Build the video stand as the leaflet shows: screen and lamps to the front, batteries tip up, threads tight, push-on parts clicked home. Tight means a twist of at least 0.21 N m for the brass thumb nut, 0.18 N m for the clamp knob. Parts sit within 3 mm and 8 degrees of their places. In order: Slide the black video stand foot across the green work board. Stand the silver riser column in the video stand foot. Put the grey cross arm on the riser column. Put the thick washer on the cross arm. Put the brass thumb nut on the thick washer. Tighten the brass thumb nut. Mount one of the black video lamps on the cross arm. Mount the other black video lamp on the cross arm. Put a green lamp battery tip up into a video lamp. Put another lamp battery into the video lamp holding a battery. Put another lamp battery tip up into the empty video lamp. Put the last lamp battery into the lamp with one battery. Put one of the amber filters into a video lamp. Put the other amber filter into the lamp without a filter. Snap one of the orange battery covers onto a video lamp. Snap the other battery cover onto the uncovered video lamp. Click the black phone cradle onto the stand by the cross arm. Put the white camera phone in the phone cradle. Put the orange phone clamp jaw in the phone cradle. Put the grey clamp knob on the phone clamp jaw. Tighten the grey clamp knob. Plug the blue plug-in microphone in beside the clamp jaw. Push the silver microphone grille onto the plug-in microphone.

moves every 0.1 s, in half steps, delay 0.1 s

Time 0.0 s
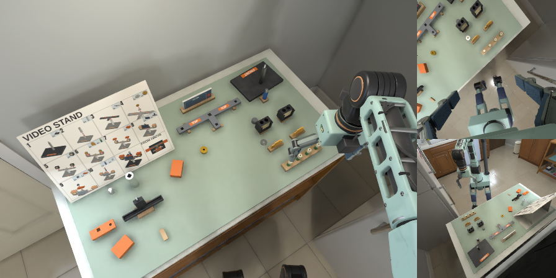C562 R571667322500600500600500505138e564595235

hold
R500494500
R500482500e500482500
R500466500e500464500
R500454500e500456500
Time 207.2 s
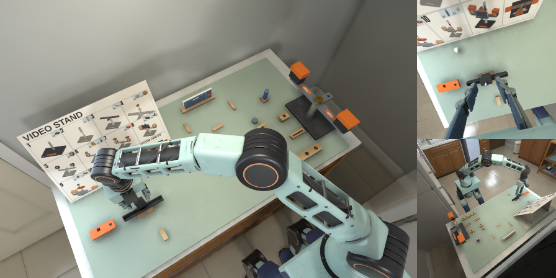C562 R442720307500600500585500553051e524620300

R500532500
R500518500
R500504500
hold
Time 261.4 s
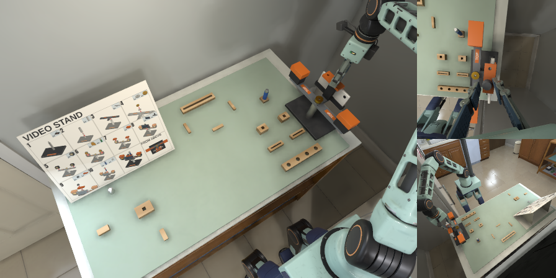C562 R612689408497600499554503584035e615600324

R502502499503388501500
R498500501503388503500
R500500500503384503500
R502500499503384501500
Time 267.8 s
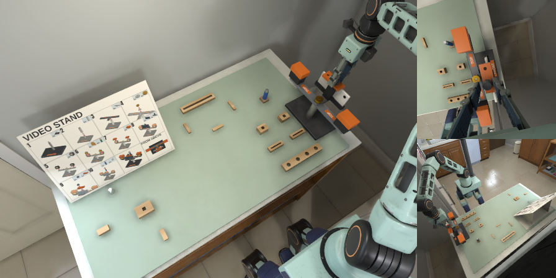C562 R612689408497600499578503562035e614599324

R498502501503384501500
R500500500503386501500
R500500500503388501500
R500500500503388503500
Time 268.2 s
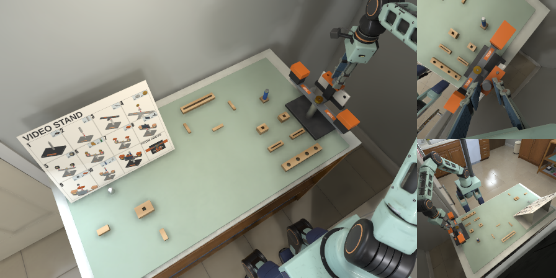C562 R612689408497600498492502600035e621602324

R500500500503386503500
R500500500504392501500
R500502500503434501500
R500500500501478502465
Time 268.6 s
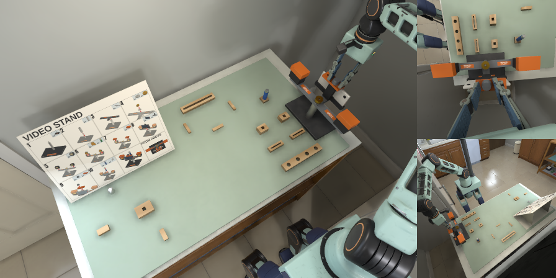C562 R612689408497600498423499564035e625604324

hold
R498500501500500500500
R500500500
hold
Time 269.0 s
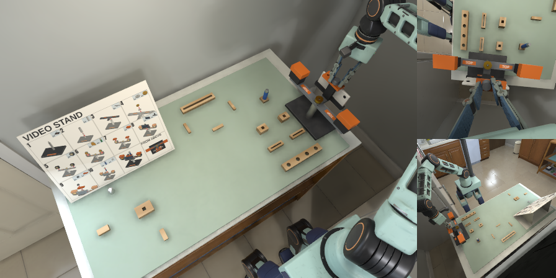C562 R612689408496600498420498560025e625604324

hold
R498500501500508500500
R498500501499548498500e494496500
R498500501497592499500
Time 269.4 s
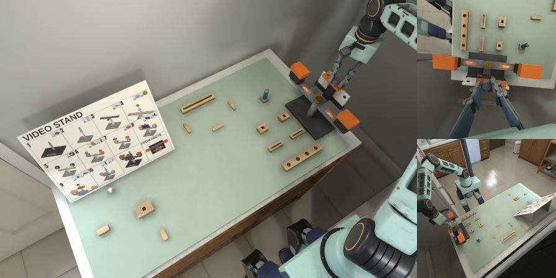C562 R612689408496600498422498562024e625604324

R500500500497610499500
R500500500495614497500
R500500500495614497500
R499500498495614497500
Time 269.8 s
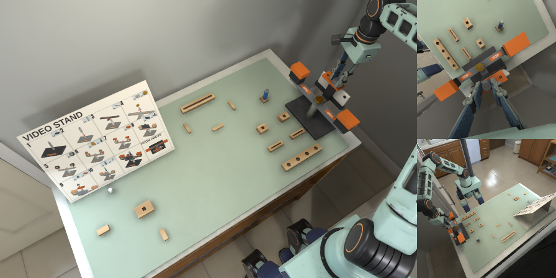C562 R612689409496600499498501600024e619601323

R499500498495614497500
R499500498495612497500
R499500498496614499500e480496504
R499500498496612499500
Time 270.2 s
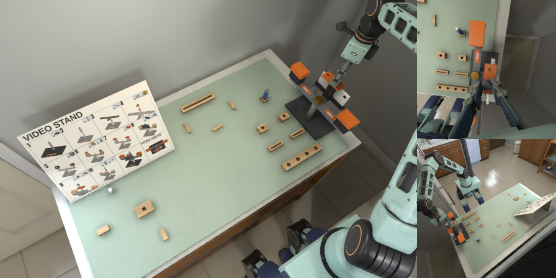C562 R612689409497600499576503565024e613599324

R499500496496614499500
R499500496496616499500
R497500497494614500500
R497500497494614500500
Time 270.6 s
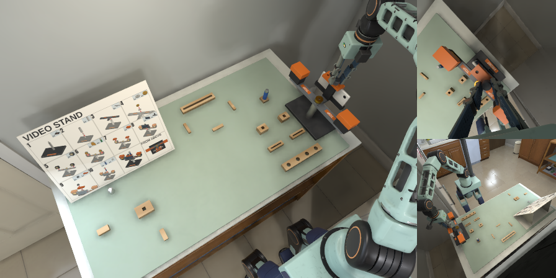C562 R612689409497600499599502484024e608598324

R497500497496614499500
R497500497497614499500e484498501
R497500497496614499500
R495500497496616499500
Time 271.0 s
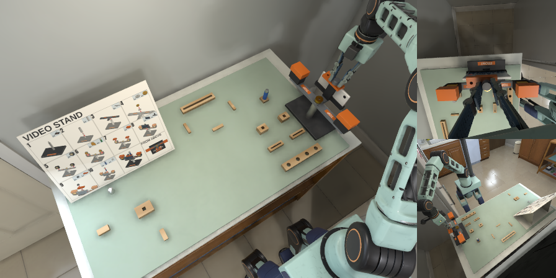C562 R612689409497600499561500420024e604598325

R495500497496616499500
R495500497496614499500
R495500497496612499500
R496500499496612499500
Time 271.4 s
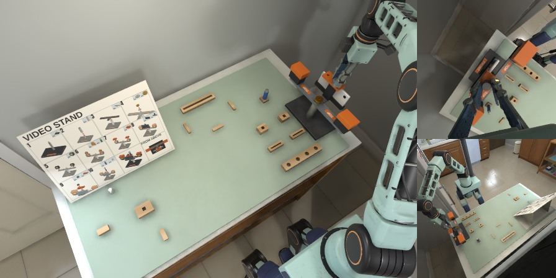C562 R613689409497600499477498403024e599598326

R496500499495614497500
R496500499495604497500
R496500499497564499500
R496500499498522501500
